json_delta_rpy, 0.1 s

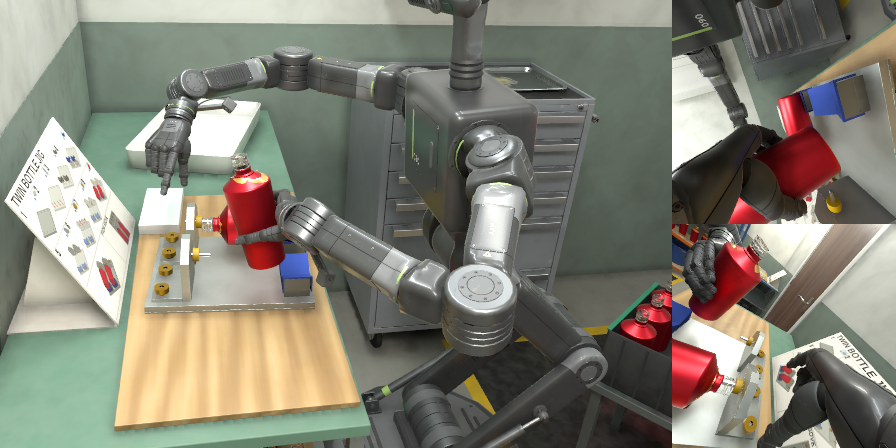R 585 -122 170, 9 24 -97, 34 90 26, 72, tips 16 -12 123, 16 105 124, 6 44 74, -10 41 66, -22 39 59. L 437 79 165, 71 -55 -43, 61 79 0, 67, tips 17 0 124, 22 -83 126, 5 -82 125, -11 -83 122, -26 -89 109. Base. Camera 554 1194 762, -21 -86 -46, -98 21 5

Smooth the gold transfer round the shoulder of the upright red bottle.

{"left": {"position": {"x": -2.9, "y": -0.4, "z": -0.7}, "rotation": {"roll": 1.3, "pitch": 2.8, "yaw": 1.1}, "grip": 0.55}}
